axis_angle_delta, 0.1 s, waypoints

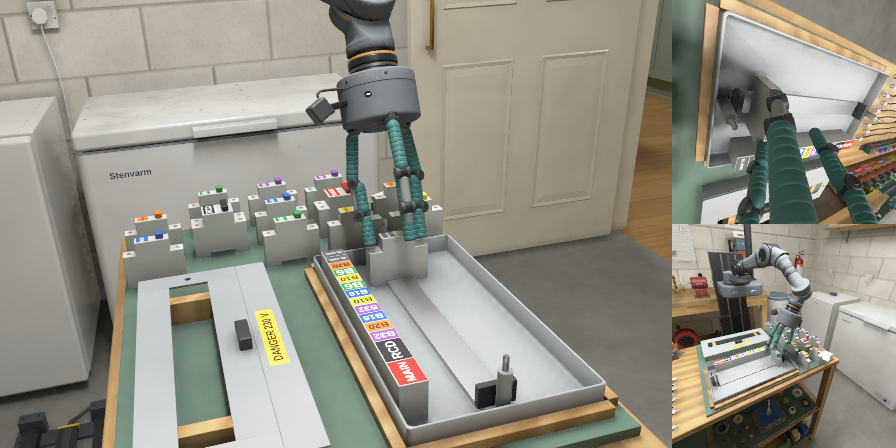R 687 -4 93, 0 -43 -90, 86 -46 22, 66. Base. Camera 438 -702 428, 21 89 -40, 97 -25 -5

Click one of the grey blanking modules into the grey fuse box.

position: -1.8 1.2 2.2; rotation: 0.45 -0.13 -0.88 0.8; gripper: 6.5
base: 0.0 0.0 0.0
